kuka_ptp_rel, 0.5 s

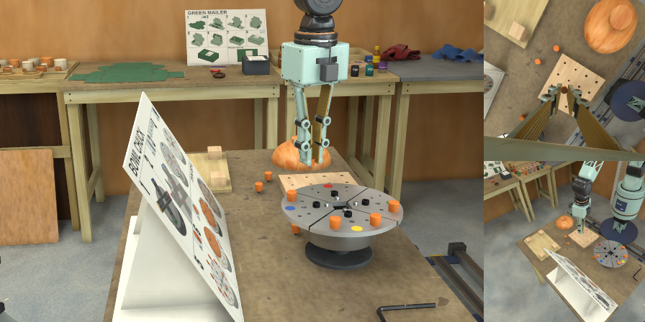R joints -6 39 96 0 45 74, 833 88 100, 0 0 -100, -92 -38 -1, 16. Torso joints 30. Base. Camera 1117 1251 507, -10 -94 -34, -99 11 -1

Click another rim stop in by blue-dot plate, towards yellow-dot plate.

PTP_REL {A1 -6.74, A2 1.98, A3 -8.95, A4 0.00, A5 6.95, A6 6.77}
GRIP(0.0)
